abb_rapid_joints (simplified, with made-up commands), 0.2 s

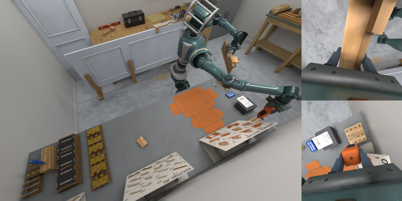R joints 92 73 -62 37 -106 100 133, 410 -712 265, 20 3 -98, 16 -99 0, 42. L joints 107 16 -112 84 -73 75 142, 500 47 175, 2 1 -100, -98 18 -2, 58. Torso joints 414. Base. Camera -379 -1076 1035, -4 57 -82, 100 -6 -8
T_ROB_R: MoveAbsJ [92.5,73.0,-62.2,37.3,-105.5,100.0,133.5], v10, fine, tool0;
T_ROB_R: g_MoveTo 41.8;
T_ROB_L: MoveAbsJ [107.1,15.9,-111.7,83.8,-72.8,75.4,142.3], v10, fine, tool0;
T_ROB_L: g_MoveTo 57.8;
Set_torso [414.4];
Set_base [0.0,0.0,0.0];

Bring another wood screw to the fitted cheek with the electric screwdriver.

T_ROB_R: MoveAbsJ [91.0,73.6,-62.1,38.3,-104.5,99.4,134.1], v40, fine, tool0;
T_ROB_R: g_MoveTo 32.3;
T_ROB_L: MoveAbsJ [107.2,16.2,-111.5,84.0,-72.5,75.5,142.2], v20, fine, tool0;
T_ROB_L: g_MoveTo 18.3;
Set_base [-0.1,-0.1,0.0];
